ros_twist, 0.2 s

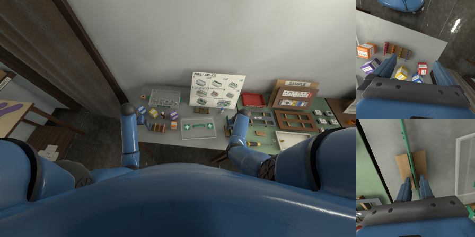R 466 -440 42, 0 0 -100, 7 100 0, 24. L 435 247 196, 4 1 -100, 0 100 1, 94. Base. Camera 94 -2 938, 47 -1 -88, -3 -100 0

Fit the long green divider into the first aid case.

right_twist: {linear: {x: -0.002, y: 0.000, z: -0.001}, angular: {x: 0.00, y: 0.00, z: 0.00}}
right_gripper: {position: 0.000}
left_twist: {linear: {x: 0.000, y: 0.000, z: 0.000}, angular: {x: 0.00, y: 0.00, z: 0.00}}
left_gripper: {position: 0.094}
cmd_vel: {linear: {x: 0.000, y: 0.000}, angular: {z: 0.00}}
